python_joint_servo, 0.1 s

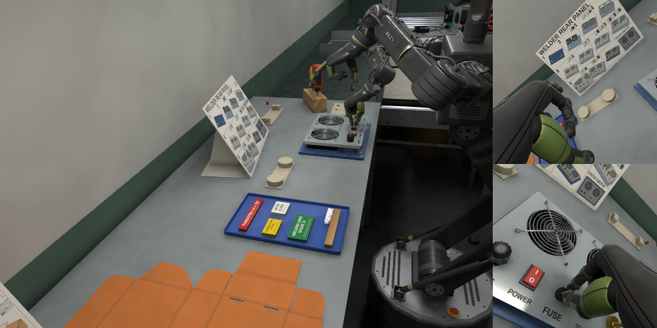R joints 89 27 -100 130 48 -93 105, 383 -48 83, -3 -2 -100, 100 0 -3, 0, tips 16 36 125, 17 52 126, 6 45 62, -10 43 56, -22 42 51. L joints 127 69 -90 122 91 -90 54, 404 267 329, -1 -1 -100, -100 1 1, 61, tips 14 -6 125, 19 -31 88, 4 -132 119, -9 -33 67, -19 -34 62. Torso joints 425. Base. Camera 239 1443 690, 34 -81 -47, -93 -35 -7
right.servo_j([1.545, 0.475, -1.744, 2.269, 0.840, -1.615, 1.826])
right.gripper.move(0.000)
right.move_thumb(0.016, 0.036, 0.125)
right.move_index(0.017, 0.052, 0.126)
right.move_middle(0.006, 0.045, 0.062)
right.move_ring(-0.010, 0.043, 0.056)
right.move_little(-0.022, 0.042, 0.051)
left.servo_j([2.211, 1.197, -1.572, 2.137, 1.580, -1.564, 0.936])
left.gripper.move(0.061)
left.move_thumb(0.014, -0.006, 0.125)
left.move_index(0.019, -0.031, 0.088)
left.move_middle(0.004, -0.132, 0.119)
left.move_ring(-0.009, -0.033, 0.067)
left.move_little(-0.019, -0.034, 0.062)
torso.move(0.425)
base.move(0.000, 0.000, 0.000)

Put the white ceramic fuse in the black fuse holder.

right.servo_j([1.535, 0.474, -1.753, 2.264, 0.825, -1.611, 1.827])
right.move_thumb(0.018, 0.049, 0.121)
right.move_index(0.017, 0.047, 0.124)
left.move_thumb(0.014, -0.005, 0.125)
left.move_ring(-0.010, -0.033, 0.067)
left.move_little(-0.018, -0.034, 0.062)
